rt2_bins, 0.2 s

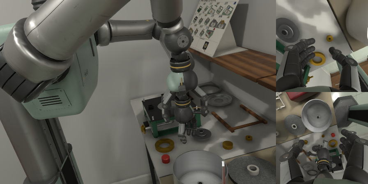R 410 -33 1093, 0 0 -100, -100 5 0, 99, tips 0 -59 145, 23 58 147, 0 58 147, -23 58 147. L 423 122 894, 1 0 -100, -46 -89 0, 38, tips 0 29 145, 23 -27 146, 0 -27 147, -23 -26 146. Base. Camera 338 -659 1448, -9 92 -38, 99 3 -17

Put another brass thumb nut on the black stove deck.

0 128 128 128 128 128 128 54 128 128 128 128 128 128 128 128 128 128 128 128 125 107 102 127 128 116 179 128 128 128 128 128 128 128 128 128 128 128 128 128 128 128
